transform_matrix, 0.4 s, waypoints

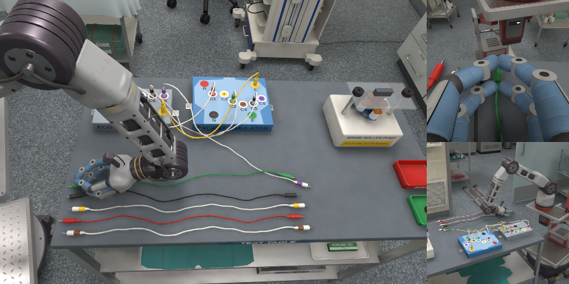R 561 -151 27, -90 24 -37, 26 97 0, 0, tips 18 -5 147, 18 6 148, -18 8 147, -18 -9 147. Base. Camera 705 -570 767, 25 49 -84, 93 -35 8
matrix: -0.357 0.257 -0.898 0.561 0.093 0.966 0.240 -0.151 0.929 0.002 -0.369 0.027; gripper: 0.000; thumb: 0.018 -0.005 0.147; index: 0.018 0.006 0.148; middle: -0.018 0.008 0.147; ring: -0.018 -0.009 0.147
base: 0.000 0.000 0.000

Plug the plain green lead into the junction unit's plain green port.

matrix: -0.528 0.331 -0.782 0.550 0.461 0.885 0.063 -0.129 0.713 -0.327 -0.620 0.138; thumb: 0.018 0.006 0.142; index: 0.018 -0.010 0.140; middle: -0.018 -0.009 0.140; ring: -0.018 0.008 0.140
